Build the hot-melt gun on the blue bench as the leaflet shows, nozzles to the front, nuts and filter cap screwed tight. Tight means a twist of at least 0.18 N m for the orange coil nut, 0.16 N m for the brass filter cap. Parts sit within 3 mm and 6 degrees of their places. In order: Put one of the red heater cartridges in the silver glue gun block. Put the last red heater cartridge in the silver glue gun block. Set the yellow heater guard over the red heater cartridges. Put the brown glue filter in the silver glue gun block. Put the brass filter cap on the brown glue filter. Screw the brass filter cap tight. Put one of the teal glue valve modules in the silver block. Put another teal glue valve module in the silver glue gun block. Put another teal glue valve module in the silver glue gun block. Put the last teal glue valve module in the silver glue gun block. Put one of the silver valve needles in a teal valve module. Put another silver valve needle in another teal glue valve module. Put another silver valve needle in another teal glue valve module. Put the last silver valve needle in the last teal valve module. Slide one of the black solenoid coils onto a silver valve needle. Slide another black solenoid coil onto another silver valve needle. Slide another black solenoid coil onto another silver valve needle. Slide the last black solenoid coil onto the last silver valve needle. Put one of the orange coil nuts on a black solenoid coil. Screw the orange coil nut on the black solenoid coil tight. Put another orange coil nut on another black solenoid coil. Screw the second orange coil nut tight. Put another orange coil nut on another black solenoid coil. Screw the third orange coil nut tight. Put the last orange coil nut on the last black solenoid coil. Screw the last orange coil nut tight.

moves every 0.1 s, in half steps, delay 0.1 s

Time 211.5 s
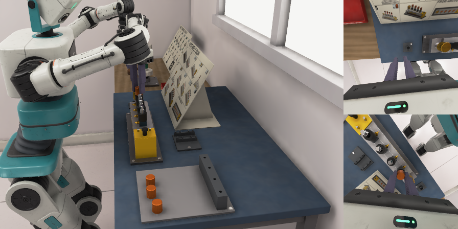C525 R469622561500600500425500566027e473559486 L453616622500600500523500403021e401569673

R500502500500584500500e492480501
R500502500500596500500
R500502500500600500500e492478501
R500502500500600500500
R500502500500602500500e490476501
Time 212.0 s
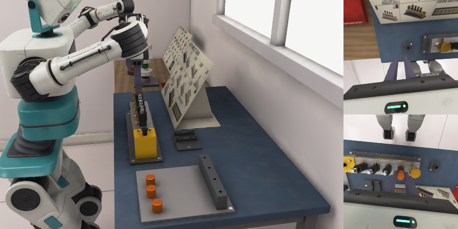C525 R469622561500600500501500600027e471554486 L453615622500600500523500403021e401569673

R500502500500602500500
R500502500500600500500e488476502
R502502499501600502500
R502502499500602500500e486474503
R500502500500602500500
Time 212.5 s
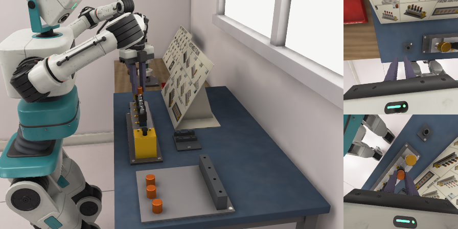C525 R469622561499600500583501555027e469548486 L453616622500600500523500403021e401569673

R500502500502602499500e482470504
R500502500502600499500
R502502499500600500500e480472509
R502502499500602500500
R502502499499602498500e478470511
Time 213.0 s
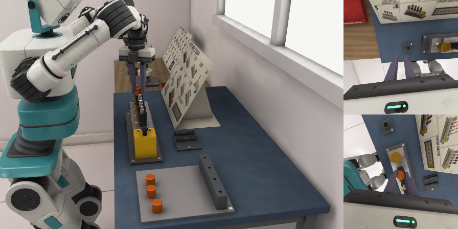C525 R469622561499600500592501462027e464540487 L453616622500600500523500403021e401569673

R500502500499600498500
R502504499500600500500e473468513
R502504499500602500500
R500504500499602498500
R502504499499600498500e482484510
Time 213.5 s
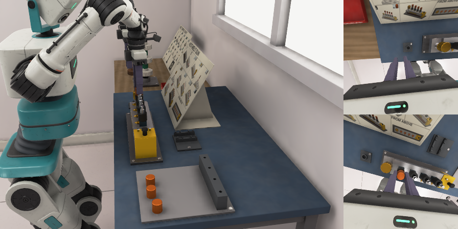C525 R468622561500600500519500402027e457532490 L453616622500600500523500403021e401569673

R502504499500600500500e493494504
R502504499500600500500e497498503
R500504500500588500500e503502501
R500504500500570500500
R500504500500540500500
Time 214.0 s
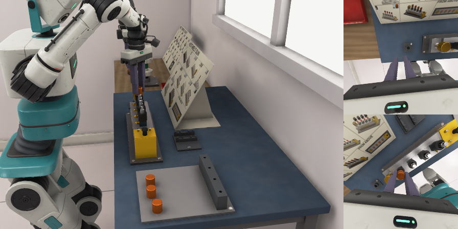C525 R469623561500600500435500424027e455529492 L453615622500600500523500403021e401569673

R500502500499514498500
hold
hold
R500500500500500500500
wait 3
R500500500500500500514
R500500500500500500509
hold
hold
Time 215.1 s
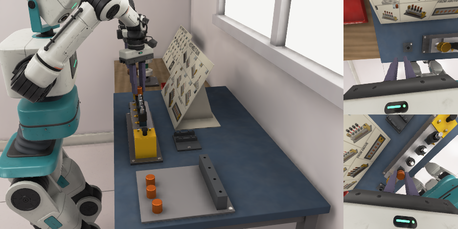C525 R468623561500600500426500433027e453528493 L453616622500600500523500403021e401569673

hold
hold
R500500500500498500500
R500502500500474500500
R502502499500444500500
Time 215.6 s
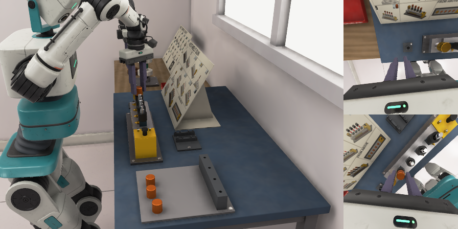C525 R468623561500600500429500430036e454528493 L453616622500600500523500403021e401569673

R502502499500420500500e523522488
R500502500500406500500
R500500500500402500500
R500500500500400500500e524528490
R500500500498398501500
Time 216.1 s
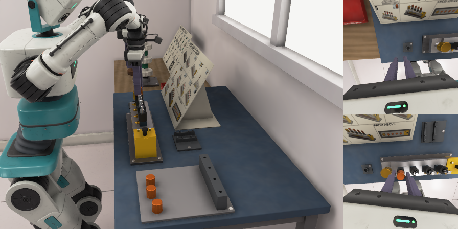C525 R469623561500600500503500400036e461535489 L453616622500600500523500403021e401569673

R500500500498398501500e520528496
R501500502500400500500
R500500500500400500500
R499500498500400500500e515526495
R500500500500400500500
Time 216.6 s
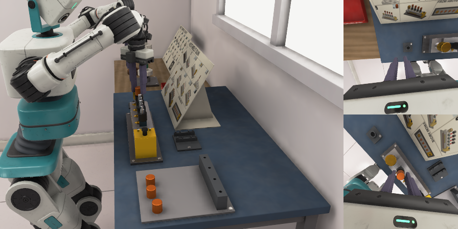C525 R469623561500600500585500447036e466544487 L453616622500600500523500403021e401569673

R501500502500398500500
R500500500500398500500e513522500
R500502500499400498500
R500500500499400498500
R500500500500400500500e509522501
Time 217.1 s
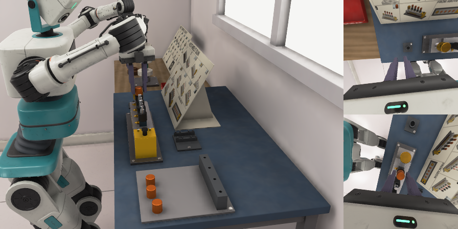C525 R469623561500600500591500541036e470550486 L453615622500600500523500403021e401569673

R500500500500400500500
R500500500500398500500
R500500500498398501500e507518502
R500500500499400498500
R498500501500400500500
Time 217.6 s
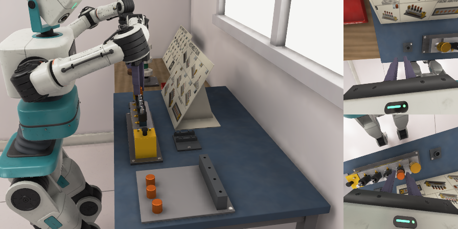C525 R469623561500600500518500598036e473557486 L453615622500600500523500403021e401569673

R500500500500398500500e506518498
R502502499500400500500
R500500500499410498500
R500500500500424500500
R500500500500452500500e501504497
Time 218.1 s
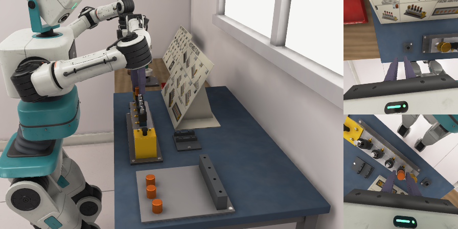C525 R469623561500600500433500574036e474562487 L453616622500600500523500403021e401569673

R500500500500482500500
R500500500
R500500500500500500464
hold
hold
hold
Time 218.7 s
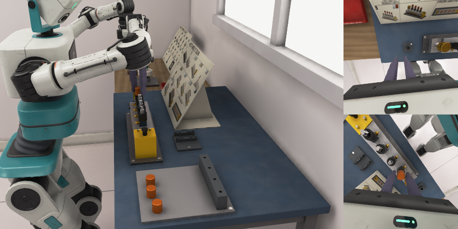C525 R469623561500600500422500563035e474563487 L453616622500600500523500403021e401569673

hold
hold
R500500500500504500500
R500500500500526500500
R500500500500554500500
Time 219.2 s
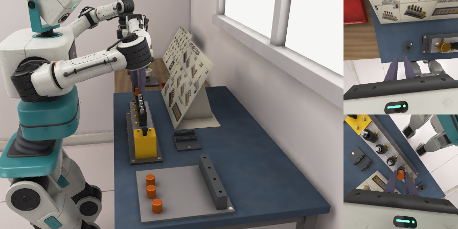C525 R469623561500600500425500566027e474563486 L453616622500600500523500403021e401569673

R500500500500578500500e496484499
R500500500500592500500
R500500500500600500500
R500500500500602500500e493478498
R500500500500600500500
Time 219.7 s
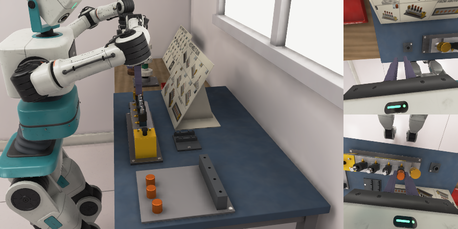C525 R469623561500600500497500600027e474560486 L453616622500600500523500403021e401569673

R500502500502600499500
R500502500502602499500e491478499
R501502502500602500500
R501502502500602500500e490476501
R500502500502600499500
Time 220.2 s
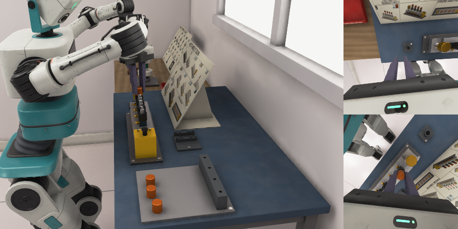C525 R468623561500600499581501558027e471554486 L453616622500600500523500403021e401569673

R502502499502600499500e489476499
R503502501500602500500
R503502501500602500500e487474504
R502502499499600498500
R502502499501600497500
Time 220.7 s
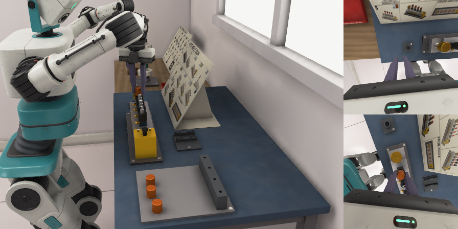C525 R468623561499600500594501465027e468547487 L453615622500600500523500403021e401569673

R502502499499602498500e480470504
R502502499500602500500
R502502499499600498500e480470509
R502502499499600498500
R502502499499602498500e476468510
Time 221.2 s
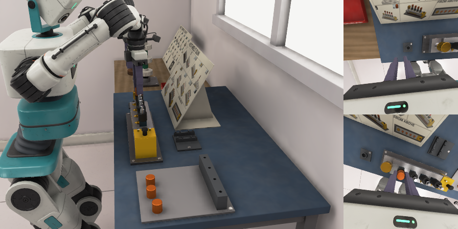C525 R468623561500600500524500403027e463539488 L453615622500600500523500403021e401569673

R502502499500602500500
R502502499500600500500e471470514
R502502499499590498500
R500502500499576498500
R502502499499548498500
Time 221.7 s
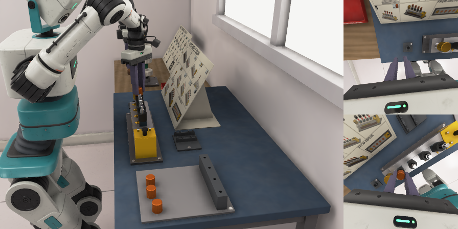C525 R469623561500600500437500422027e456531491 L453616622500600500523500403021e401569673

hold
hold
R502502499500500500514
R502502499500500500509
hold
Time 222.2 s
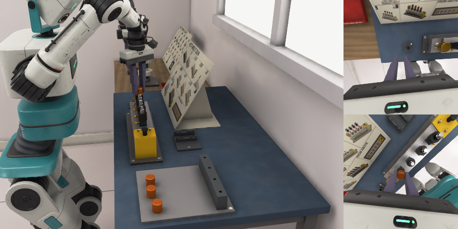C525 R469623561499600500426500432027e455530492 L453615622500600500523500403021e401569673

hold
hold
R498500501
R498500501500496500500
R498500501500474500500
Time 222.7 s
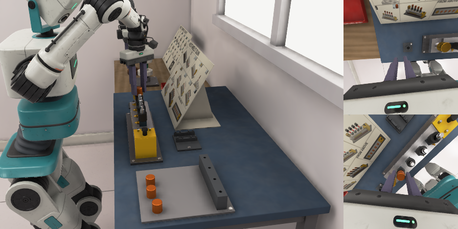C525 R469623561500600500427500432036e455530492 L453616622500600500523500403021e401569673

R500500500500446500500e512510492
R502500499500422500500
R500500500500406500500
R500500500500402500500e525528487
R500500500500400500500
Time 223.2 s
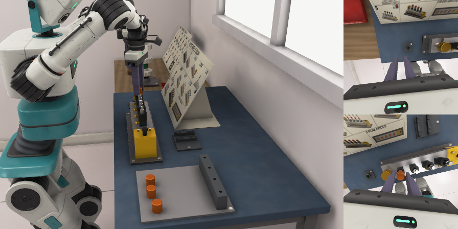C525 R469623561500600500484500401036e460535489 L453616622500600500523500403021e401569673

R500498500500398500500e520526491
R500500500500398500500
R500500500500400500500
R502500499500400500500e516526497
R502500499499400498500
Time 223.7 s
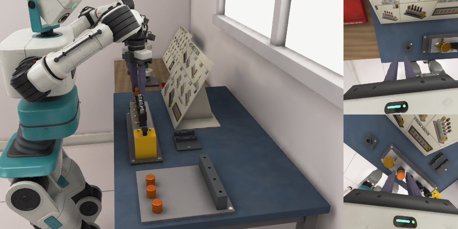C525 R469623561499600501573501432036e466543487 L453616622500600500523500403021e401569673

R498500501499400498500
R498502501498398501500e513524500
R500502500498398501500
R501500502500400500500
R500500500500400500500e510522499
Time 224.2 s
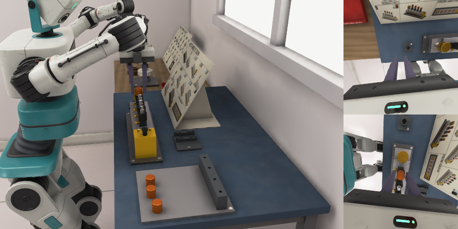C525 R468623561500600500597500522036e470550486 L453616622500600500523500403021e401569673

R502500499500400500500
R500500500500398500500
R500500500500398500500e506516500
R500500500499400498500
R500500500499400498500
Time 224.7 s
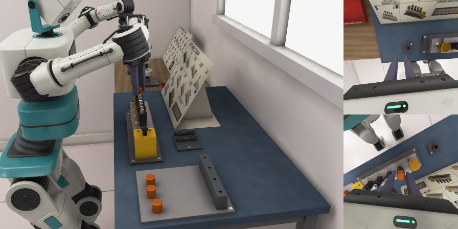C525 R469623561500600500536500593036e472556486 L453615622500600500523500403021e401569673

R500500500500398500500e506520500
R500500500500398500500
R500500500500400500500
R500500500500410500500e504514501
R500500500500424500500
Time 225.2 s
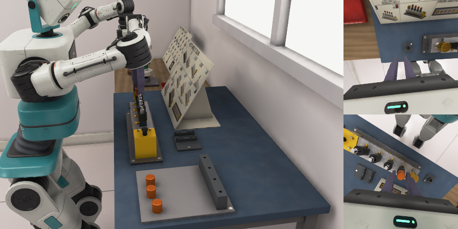C525 R469623561500600500444500583036e474562486 L453616622500600500523500403021e401569673

R500500500500452500500
hold
hold
R500500500500500500464
hold
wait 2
